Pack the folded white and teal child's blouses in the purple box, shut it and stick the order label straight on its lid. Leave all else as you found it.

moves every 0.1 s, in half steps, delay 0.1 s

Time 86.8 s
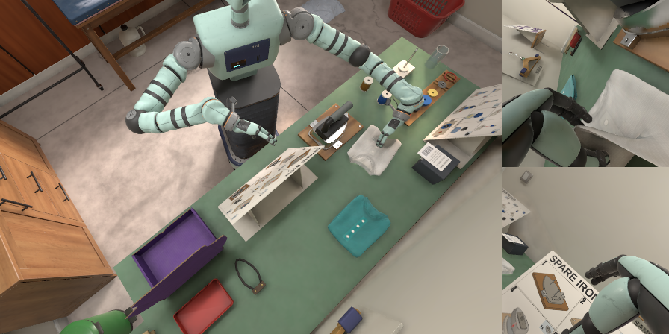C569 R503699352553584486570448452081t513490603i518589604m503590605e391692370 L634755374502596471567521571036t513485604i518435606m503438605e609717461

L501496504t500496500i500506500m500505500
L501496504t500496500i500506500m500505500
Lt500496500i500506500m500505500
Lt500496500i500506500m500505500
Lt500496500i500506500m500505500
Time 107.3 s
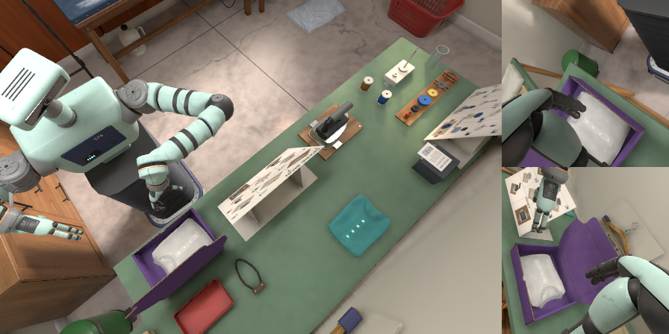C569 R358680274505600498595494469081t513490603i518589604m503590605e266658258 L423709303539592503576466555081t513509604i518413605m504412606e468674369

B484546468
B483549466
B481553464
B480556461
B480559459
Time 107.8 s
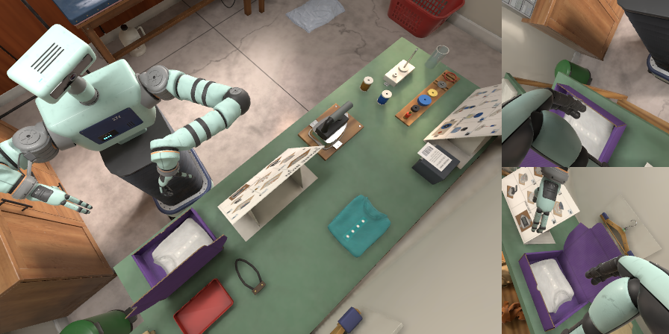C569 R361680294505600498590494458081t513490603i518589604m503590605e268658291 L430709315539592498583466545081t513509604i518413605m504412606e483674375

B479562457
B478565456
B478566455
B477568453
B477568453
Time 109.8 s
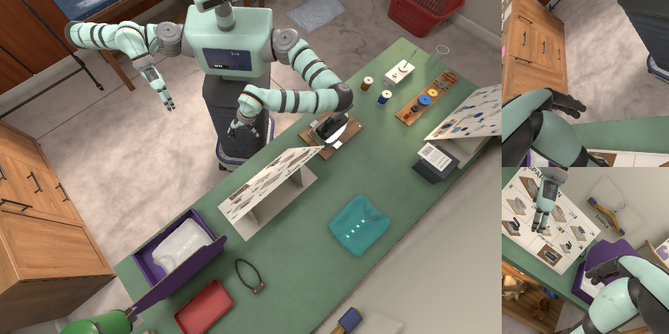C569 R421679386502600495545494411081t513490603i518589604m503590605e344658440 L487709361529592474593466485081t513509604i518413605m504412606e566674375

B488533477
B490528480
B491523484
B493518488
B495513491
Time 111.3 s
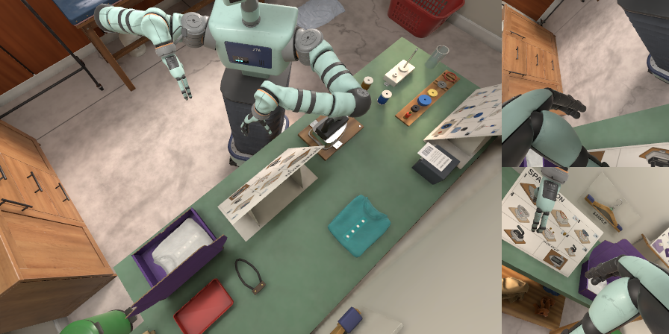C569 R434680396502600495536494407081t513490603i518589604m503590605e364658458 L498709364526592471591466475081t513509604i518413605m504412606e578674370

R500504502 L500504502
R500520500e498524490 L500522500e501504498
R501536498502500500500e495540487 L502538500502500500500e503508495
R501542498e497546486 L502542500e504520491
R500534500e497546488 L500532500e502524489
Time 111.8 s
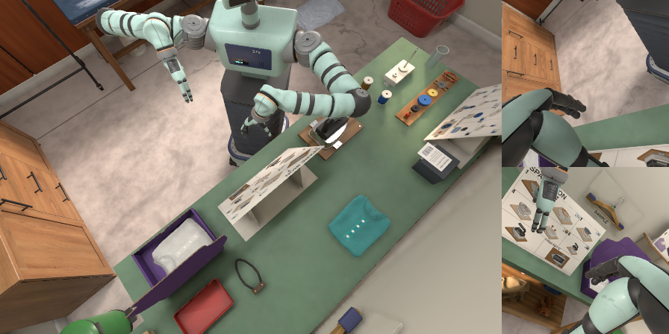C569 R434685396502600495536495407081t513490603i518589604m503590605e364662457 L498714364527592472591466475081t513509604i518413605m504412606e578675370

R501518506498500500500e497538488 L501516504498500500500e502516491
R504500509 L504498507e502498500
R504492509 Le502496501
hold
L500500502
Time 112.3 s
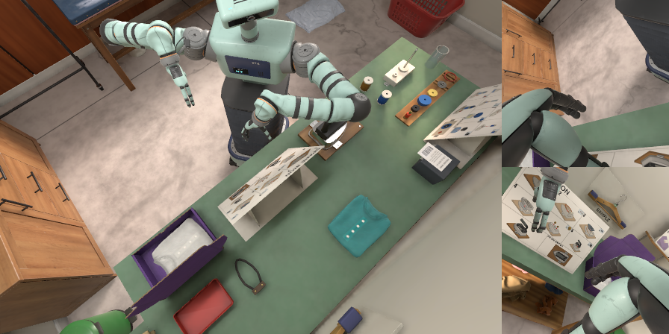C569 R434689396502600495536494407081t513490603i518589604m503590605e363669455 L498718364527592471591466475081t513509604i518413605m504412606e579677368

hold
L503494495500498502500
L511478487499494506500
L523458476498488511500
L535440465497482515500
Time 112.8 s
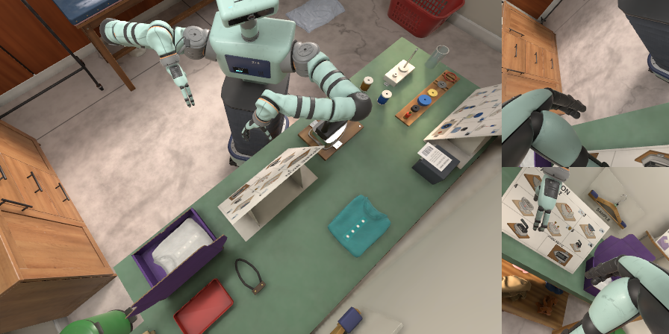C569 R434690396502600495536495407081t513490603i518589604m503590605e363669455 L499717362525593472592468477081t513509604i518413605m504412606e581677369

L542426453496480517500
L545420448496478519500
L545420446496476519500
L548424443496474519500
L553436438496474519500
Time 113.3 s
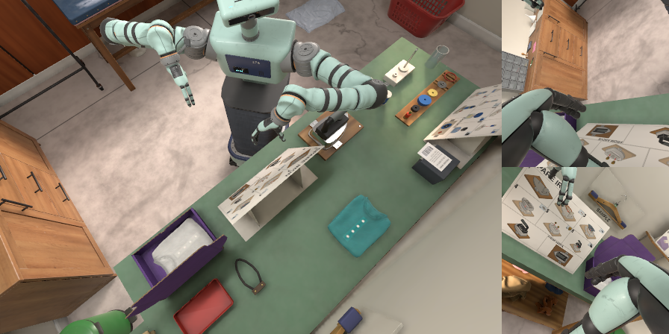C569 R434690396502600495536494407081t513490603i518589604m503590605e363669455 L509698349515595473599484497081t513509604i518413605m504412606e592673378

L564460433498474519500
L570486430500476516500
L572516429503478512500
L570536432504480509500
L567546437504484509500
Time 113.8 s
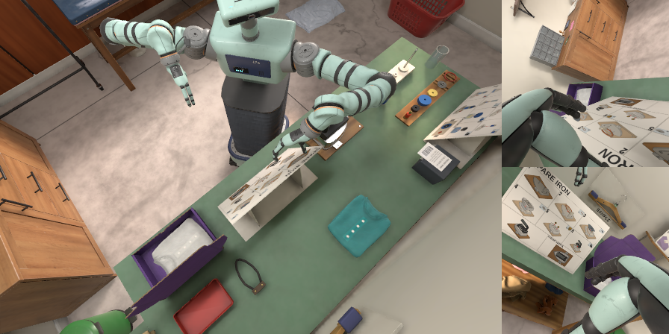C569 R434689396502600495536494407081t513490603i518589604m503590605e363669455 L527691330505597476598500520081t513509604i518413605m504412606e601674385

L566550439504484507500
L566550439504484507500
L568550439504484507500
L568550439504484507500
L569550443504484507500e495518489
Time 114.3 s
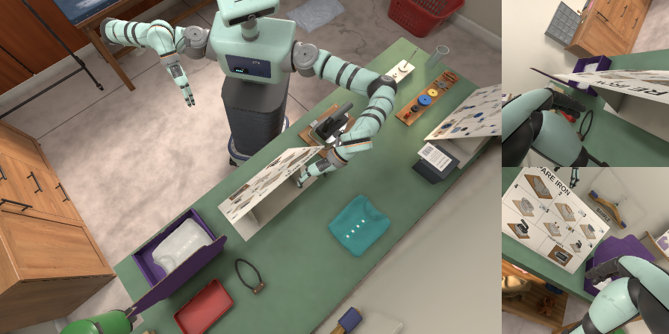C569 R434690396502600495536494407081t513490603i518589604m503590605e363669455 L545705313499598482593507535081t513509604i518413605m504412606e604681387

L575550451503484503500
L580546464500484500500
L587544477499484494500
L592538488496484491500
L595534502495486489500
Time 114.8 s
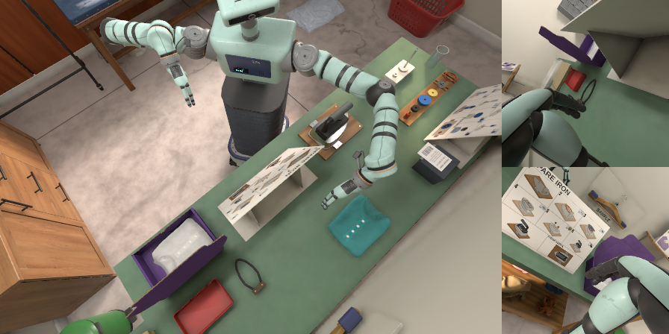C569 R434690396502600495536495407081t513490603i518589604m503590605e363669455 L567719300499599484587509549081t513509604i518413605m504412606e605686387

L597530512495488487500
L596528514494490485500
L596530514494488483500
L596530514494488485500
L594528515496488484500
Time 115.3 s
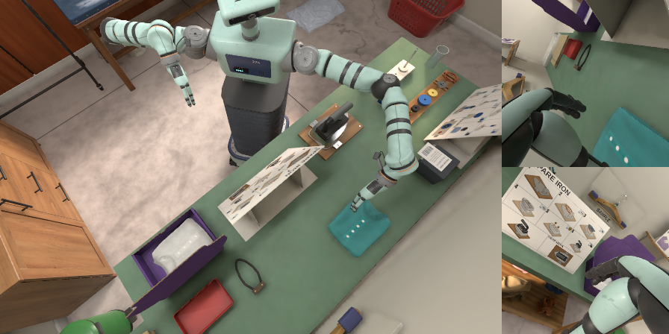C569 R434689396502600495536495407081t513490603i518589604m503590605e363669455 L595728302514597480581501558081t513509604i518413605m504412606e612686395

L592526513496488484500
L579524512495490487500
L558516511496494491500
L537508508498496492500
L515502505
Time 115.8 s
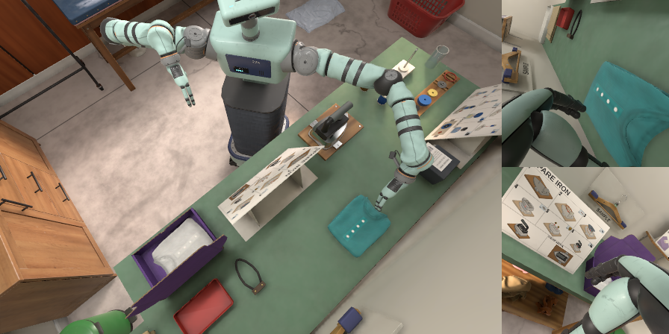C569 R435690396502600495536495407081t513490603i518589604m503590605e363669455 L618736305526594477575494565081t513509604i518413605m504412606e614687400

hold
L499496502
hold
L497502503496500501500e499496496
L492520500490500502500
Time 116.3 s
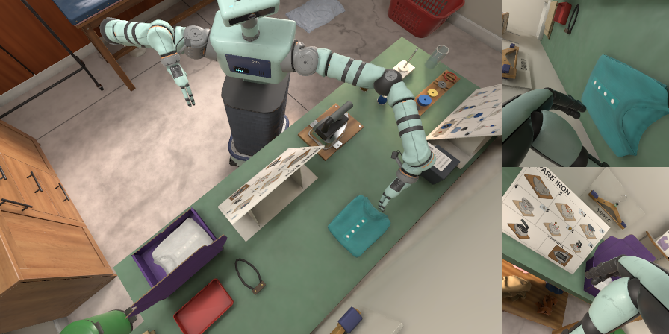C569 R434690396502600495536495407081t513490603i518589604m503590605e363669455 L620737305528593477575493566081t513509604i518413605m504412606e614687400

L487540499484500504500
L483560498479500505500
L479572497475500508500
L478574495473500507500
L483568496477500506500e507566513
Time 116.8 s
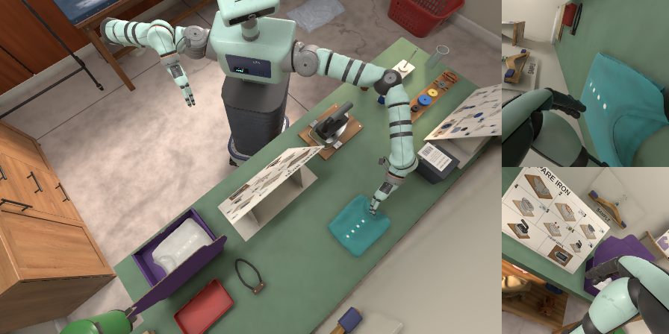C569 R434690396502600495536495407081t513490603i518589604m503590605e363669455 L616752303524589461575509566081t513509604i518413605m504412606e616690402

L489554498486500503500e503566505
L494540501494500501500e499552502
L494530501e496540501
L496520501e496532499
hold
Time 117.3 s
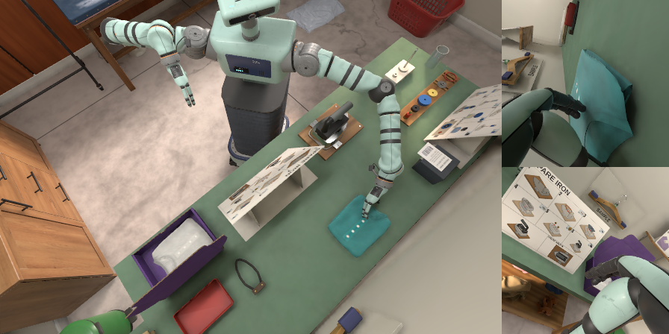C569 R435689396502600495536495407081t513490603i518589604m503590605e363669455 L614765302522585453574517565081t513509604i517412604m504412606e617705404

hold
hold
hold
L500504500t501492501i502508502m500504500
Lt501487501i502514502m500509500
Lt501487501i502515501m500511500
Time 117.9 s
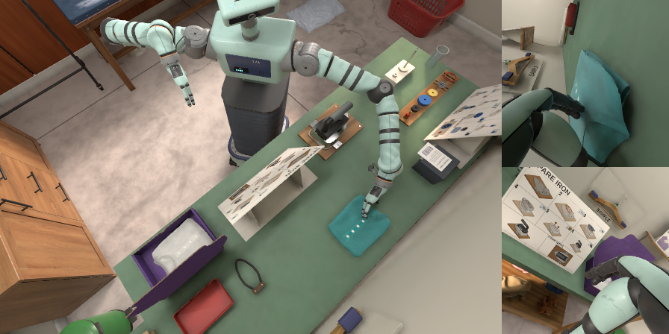C569 R434690396502600495536494407081t513490603i518589604m503590605e363669455 L613765302522585452574517565080t512506604i516412604m504414606e617707404

Lt501498501i502512502m500506500
Lt501494501i502506502m500497500
Lt501489502i501508503m500496500
Lt501487502i501509503m500498500
R500498500 Li501510502m500501500
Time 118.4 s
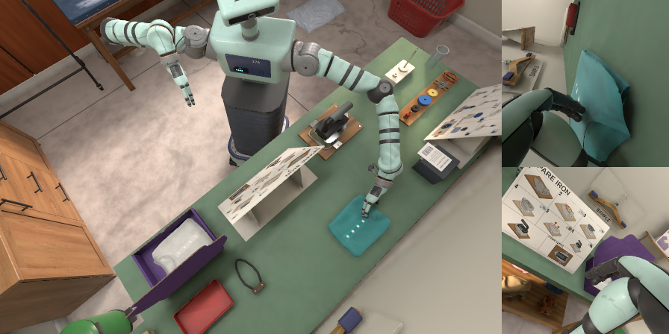C569 R434690396502600495536494407081t513490603i518589604m503590605e363669455 L614765302522585452574518565075t512504604i516414605m504418606e617707404

Lt501488501
L498506499
hold
L498504499500500500500
L498502499503500497500
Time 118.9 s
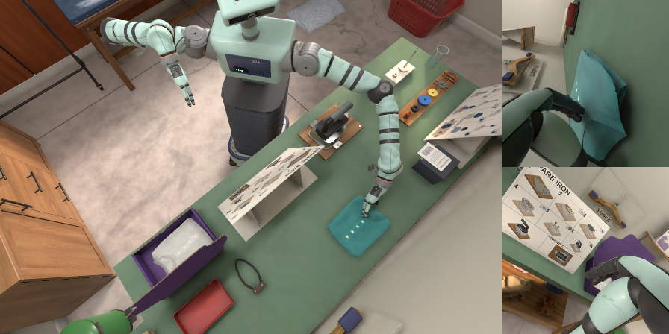C569 R434690396502600495536494407081t513490603i518589604m503590605e363670455 L613765302522585452574518565072t511502605i515415605m504419606e617707404

L496498499511500487500
L495494497518500479500t502490501i503509502m500501500
L495492497521500476500
L495494497523500476500
L495494495526500473500
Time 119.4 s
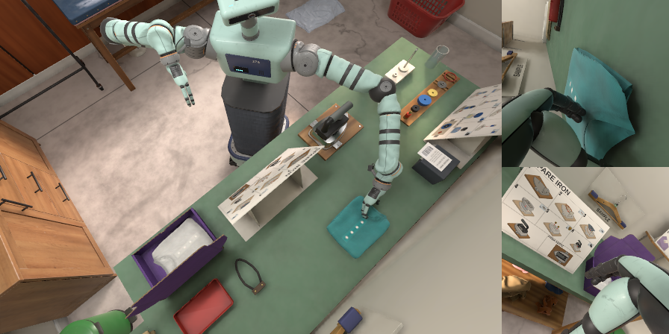C569 R434690396502600495536494407081t513490603i518589604m503590605e363670455 L613763301533586462575500566068t512500605i515417605m504420606e615700400

L495494495528500471500
L495494495529500468500
L494494493531500466500
L492496492531500466500
L492498492530500464500
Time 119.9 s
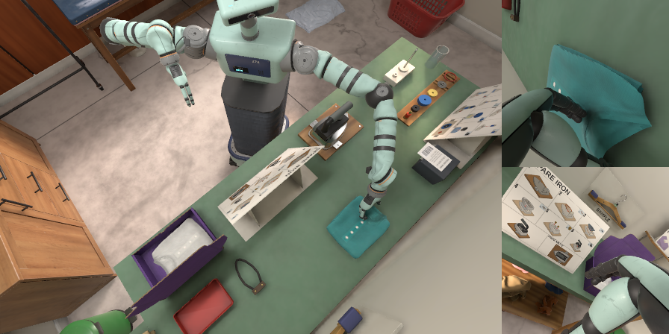C569 R434690396502600495536494407081t513490603i518589604m503590605e363670455 L611759300556581482571465562066t512499605i514420606m504421606e609696391

L494500493530500464500
L494500493532498463500t501492500i503504500m500501500
L494502491530498464500
L494502493531500466500
L497502495529500466500
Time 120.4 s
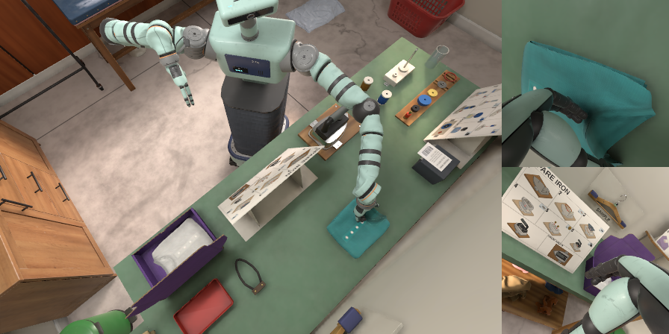C569 R434690396502600495536494407081t513490603i518589604m503590605e363669455 L608756297578563502554431548064t512499605i514424605m503421606e597698377

L499504496524500472500t501490500i504504500m500502499
L504504501
L507504504506500492500
hold
hold
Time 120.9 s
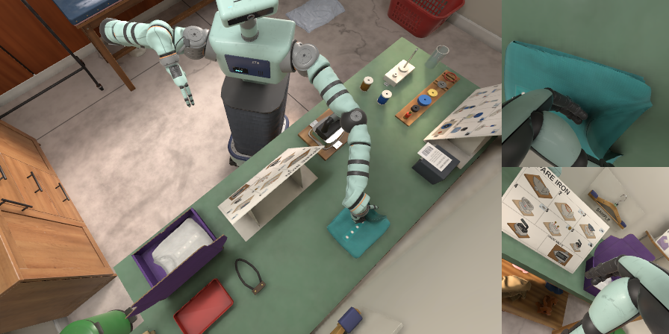C569 R434690396502600495536494407081t513490603i518589604m503590605e363669455 L606756296586550509543418538062t512499604i514425605m503424605e585701370

L505496503492498510500i502504501m500500501
L502490500481498523500t501493501i502502501
L497484497471500534500t501498500i502498500m500499500
L492478494466500539500t500501500i501495500m500499500e555478540
L490474492460500547500t500499500e558478546
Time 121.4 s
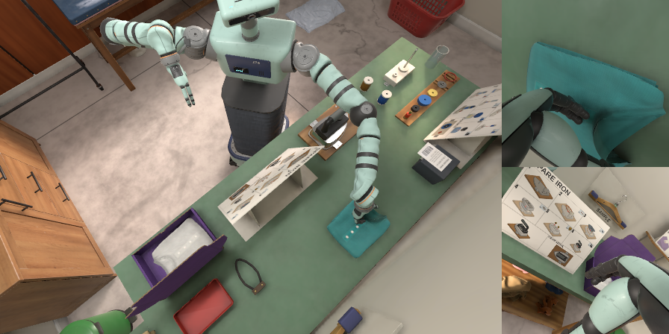C569 R434689396502600495536495407081t513490603i518589604m503590605e363669455 L606754295575566499557435550063t513500604i517425606m503423605e593699375

L490472492457500551500
L493470496453500554500
L495470497450500557500t500496501
L498472499450502559500t501495501
L500476500453502554500
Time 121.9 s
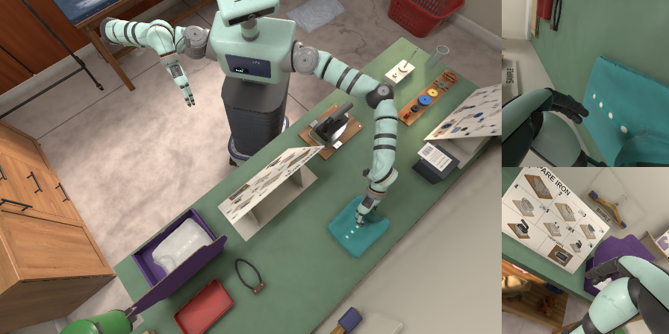C569 R434689396502600495536494407081t513490603i518589604m503590605e363669455 L601748291537586466575494566066t511501604i517422606m503422605e609694390

L504484499469498534500t503495501
hold
hold
Lt502499500
Lt501499500i500501500m500503500
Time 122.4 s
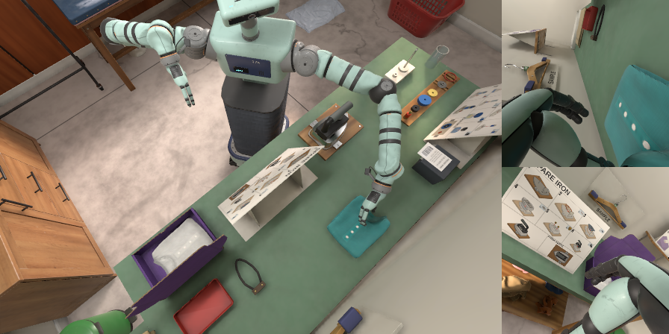C569 R434690396502600495536495407081t513490603i518589604m503590605e363669455 L601745291520585451573521565062t512497605i517422606m503422605e614697397

L506496507t501498500i500504500m500505500
L513490513t500497500m500505500
L519492518i500504500m500505500
L522500522t500497500i500504500m500505500
L517512519t500497500i500504500m500505500
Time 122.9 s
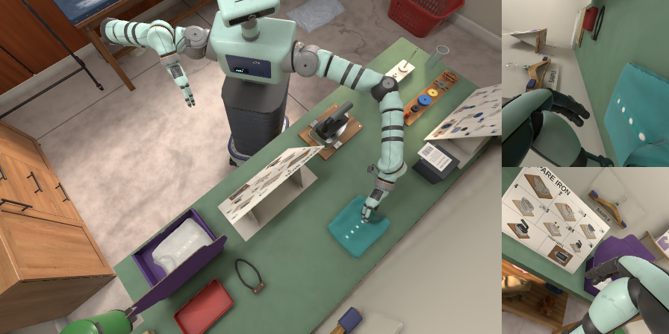C569 R434690396502600495536495407081t513490603i518589604m503590605e363669455 L604744293520585450573521565053t513494605i517427606m503429605e615695400

L511524514i500504500m500505500
L506532509t500497500i500504500m500505500
L503532505t500497500i500504500m500505500
L503528503t500497500i500505500m500505500
L501524504t500497500i500505500m500505500
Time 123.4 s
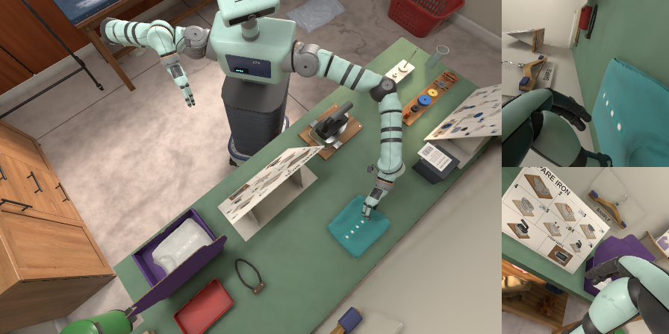C569 R434690396502600495536495407081t513490603i518589604m503590605e363669455 L607752295520585450573521565042t513490605i517433606m503436605e616699401

L499516504t500496500i500505500m500505500
L499508504t500496500i500506500m500505500
Lt500495500i500506500m500505500
L501498504t500495500i500506500m500505500
Lt500494500i500506500m500505500
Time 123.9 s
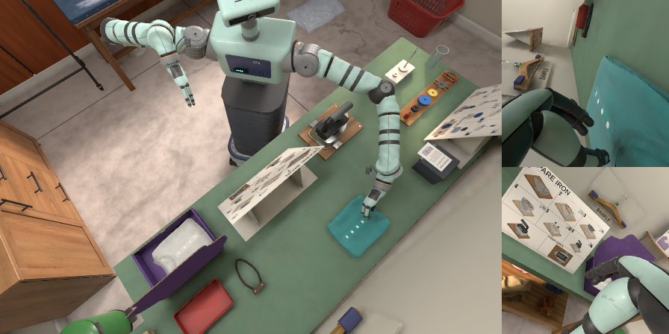C569 R434690396502600495536495407081t513490603i518589604m503590605e363669455 L607756296520585450573521565028t513484605i517442606m503444605e616703401

Lt500494500i500506500m500506500
Lt500494500i500506500m500506500
Lt500494500i500507500m500506500
Lt500494500i500507500m500506500
Lt500493500i500507500m500506500
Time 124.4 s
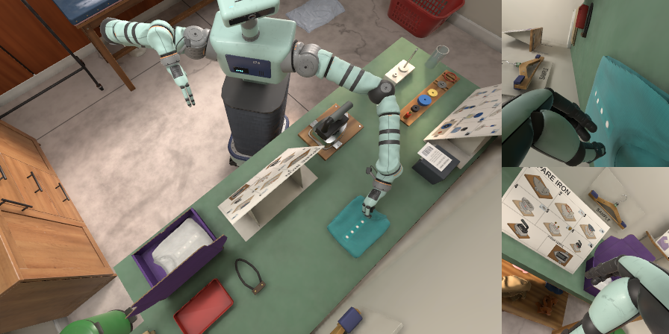C569 R434690396502600495536495407081t513490603i518589604m503590605e363669455 L607756296520585450573521565011t513475605i517451606m503453606e616703401

Lt500493499i500506499
Lt500493499
Lt500494499
hold
Lt500497500
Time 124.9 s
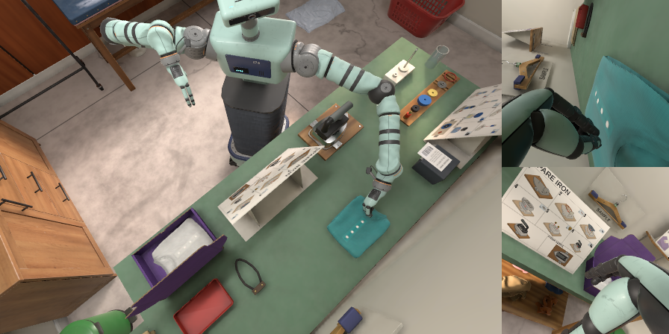C569 R434690396502600495536495407081t513490603i518589604m503590605e363669455 L607756296520585450573521565000t513467604i517457605m504458606e616703401

Lt501493497i500506498m500503498
L497494503t502483492i499513494m500507496
Lt502480490i499515493m501507496
Lt502489496i499509497m501503499
L499496504t501499500i500503499m500499500
Lt501501500i501502499m499499500
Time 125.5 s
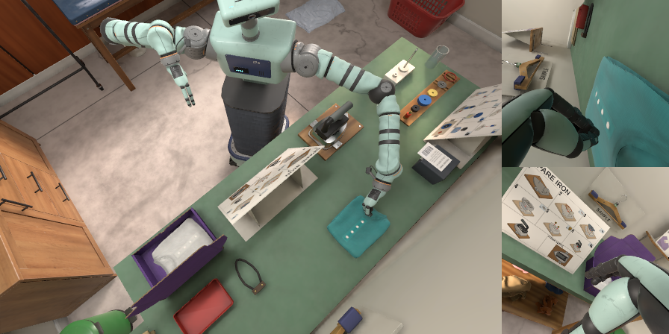C569 R434690396502600495536495407081t513490603i518589604m503590605e363669455 L607756296520585450573521565000t512463603i518457606m504460605e616702402

Lt500500499
Lt500503500i500496501m500496502
L501496504t500519503i502479504m499483504
L503498505t500535502i501458502m500460503
L503498505t501539499i500460499m500459499
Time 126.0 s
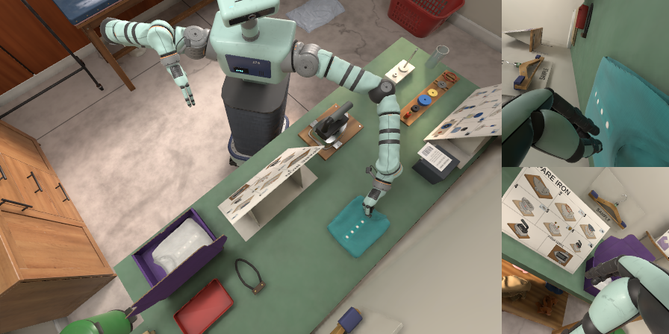C569 R434690396502600495536495407081t513490603i518589604m503590605e363669455 L607756296520585450573521565015t512476606i519449608m503449608e616702402

L503498505i499473497m501472497
L504498507501502498500i499487497m501487497
L504498507
L503498505t500501499
L503498505
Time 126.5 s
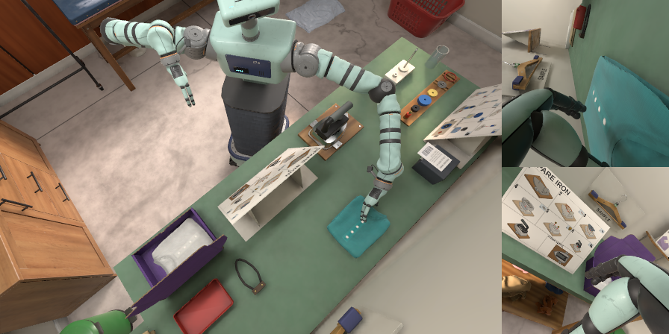C569 R434690396502600495536495407081t513490603i518589604m503590605e363669455 L608757297520585451574520564081t513510604i518412605m504412606e616702402

L504498507
L504498507
L503498505501500498500t500500501
L503498505
L503496505
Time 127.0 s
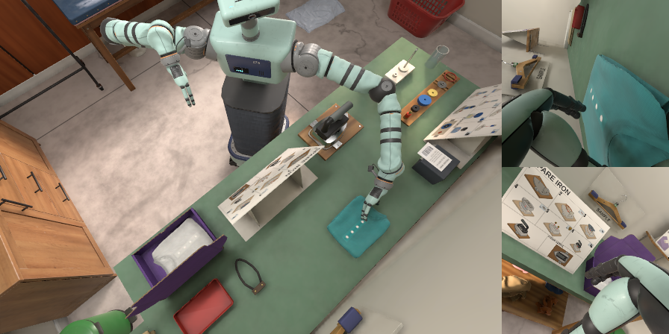C569 R434690396502600495536495407081t513490603i518589604m503590605e363669455 L610757298521585452574519565081t512509603i518412605m504412606e617702403

L504498507
L504498507e500496498
L504498507
L503498505
L503500505501500498500
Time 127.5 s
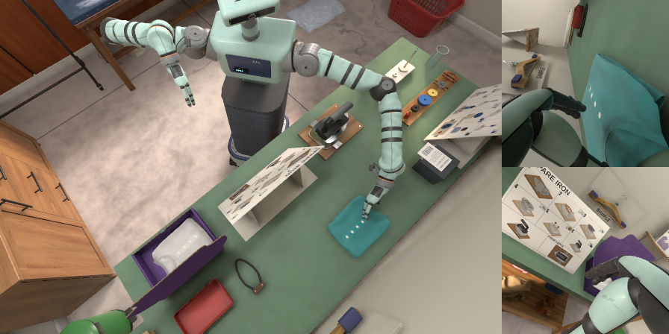C569 R434690396502600495536495407081t513490603i518589604m503590605e363669455 L611758300521585452574519565081t513509604i518412605m504412606e617701404

L503498505
L504498507
L504498507
L503498505
L503498505
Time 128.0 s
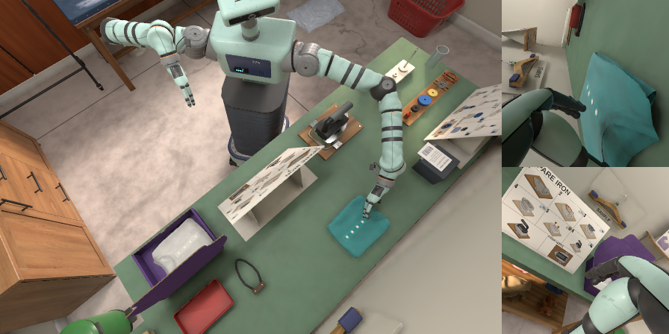C569 R434690396502600495536495407081t513490603i518589604m503590605e363669455 L612758300522585452574517565081t513509604i518412605m504412606e617701404

L503496505501500498500
L503496505
L501502506
L501510504
L499516502
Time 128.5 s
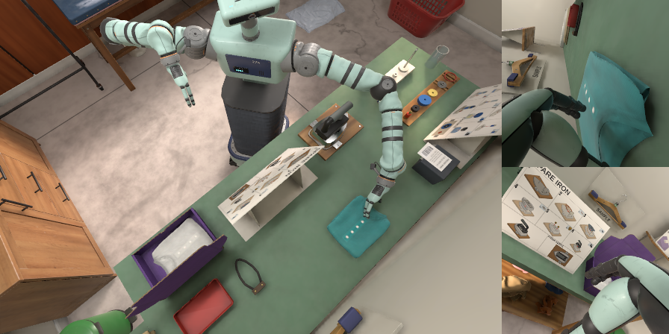C569 R434690396502600495536495407081t513490603i518589604m503590605e363669455 L613760301523585453574516565081t513509604i518412605m504412606e618701405

L496520501
L498520500
L498518500
L499510502
L499506502
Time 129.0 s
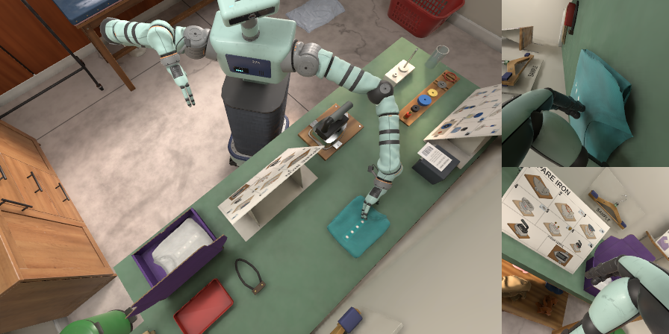C569 R434690396502600495536495407081t513490603i518589604m503590605e363669455 L613765301522585453574517565081t513509604i517411604m504412606e617706404

hold
Li501502501
Li502502501
L500504502t501500500
Li502502501
Lt501491501i502506501m500505500
Lt501486501i501511501m500510500
Li501513501m500511500
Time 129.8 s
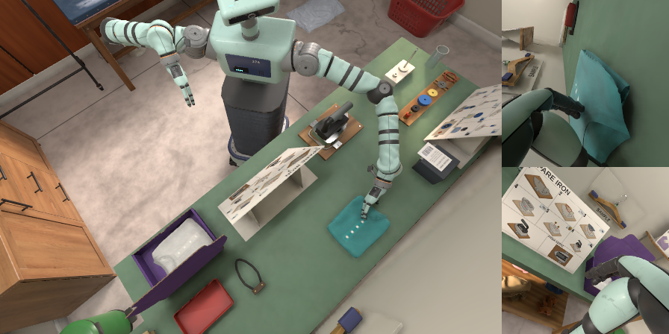C569 R434690396502600495536495407081t513490603i518589604m503590605e363669455 L613765301522585452574517565081t512508604i516411604m504413606e617707404

Lt501497501i501509502m500499500
Lt501494502i502507503m500496500
Lt501490502i502509503m500497500
L500506500502500500500t501488502i502509503m500501500
L498506499t501489501
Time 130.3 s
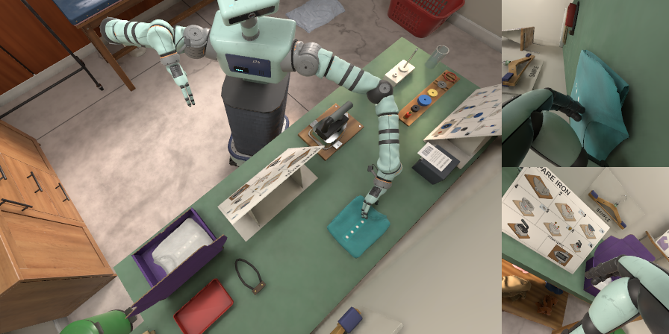C569 R434690396502600495536494407081t513490603i518589604m503590605e363669455 L613765301522585452574517565076t512504605i516413605m504418606e617707404

hold
hold
L498502499505500495500i502509502
L495498497511500487500
L495494497518500481500
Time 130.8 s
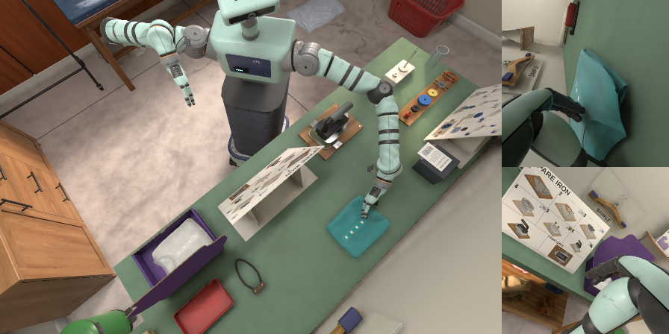C569 R434690396502600495536494407081t513490603i518589604m503590605e363669455 L613765301523585453574516565072t512502605i515414605m504419606e616706403

L495494497523500476500
L495492497525502474500
L495494495526502471500
L495494495528500471500t501490501i503508501m500501500
L492494494529498468500
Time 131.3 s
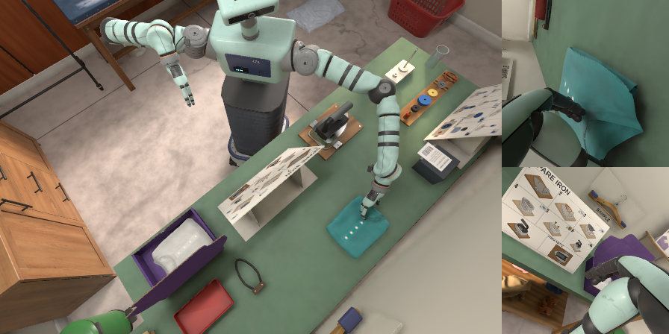C569 R434690396502600495536494407081t513490603i518589604m503590605e363669455 L611761300540586468575489565070t512501605i514416605m504419606e613697396

L492496494529500466500
L492496494530500464500
L492498492530500464500
L492500492532500463500
L494502491533500465500t501491500i504505501m500501500
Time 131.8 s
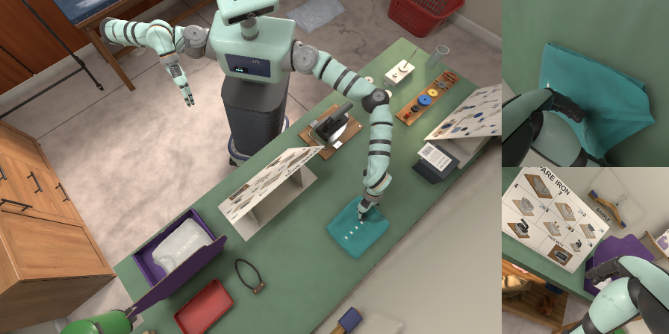C569 R434690396502600495536494407081t513490603i518589604m503590605e363669455 L609758298564576489566452558066t511499605i514420605m503420606e604697385

L492502492531500466500
L494504493529500466500
L494504493527500467500
L499504496523500474500
hold
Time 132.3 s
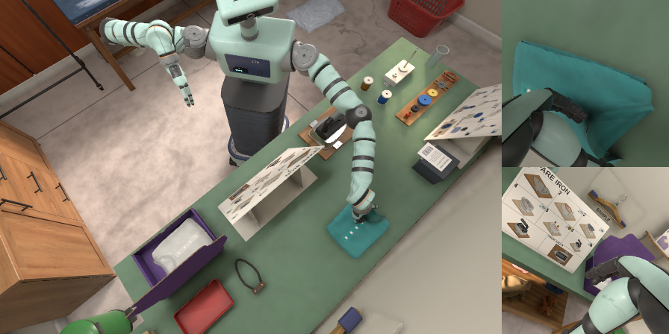C569 R433690396502600495536494407081t513490603i518589604m503590605e363669455 L606756296583555506548422541063t512498605i514424606m503421606e587700371

L508506506505500495500t501490500i503503500m500502499
hold
hold
L505498503492500510500t501492500i503502500
L500492498481500523500t501495500i503500500m500499500e540482519
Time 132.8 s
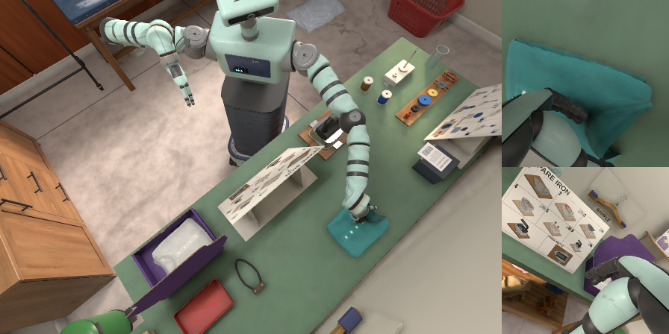C569 R434690396502600495536494407081t513490603i518589604m503590605e363669455 L606755295586550509544418538062t512498605i515424605m503423605e584701369

L493486496473500531500t500496500i501498500m500498500
L490480492466500539500t500501500m500499500
L488476493460500547500
L490474492457500551500i500499500
L492472494454500556500t500497501
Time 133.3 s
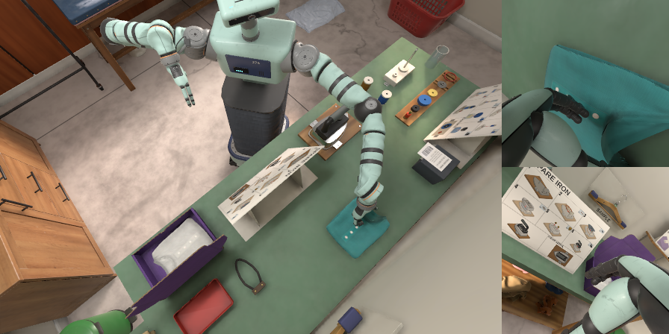C569 R434690396502600495536495407081t513490603i518589604m503590605e363670455 L603752293567574491565449557066t512501604i518423606m503422605e599696379

L493472498450502559500t501496501
L496472499450502559500t501495501
L498476499453500554500t502494501
L497486495469498534500t503495501
L494496491
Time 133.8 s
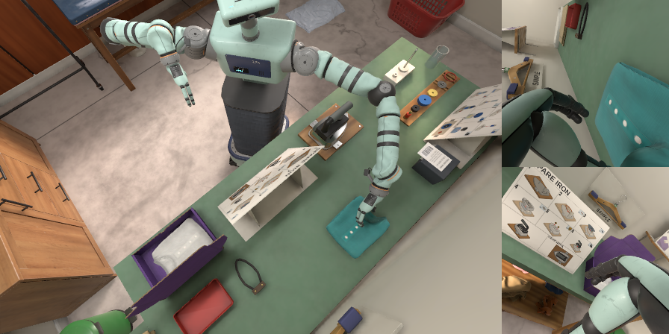C569 R434689396502600495536494407081t513490603i518589604m503590605e363670455 L600745290524586455575514565065t511500604i518423606m503422605e612696395

L489502490t503497500
L490502492t503499500
L495502495
Lt503503500
hold
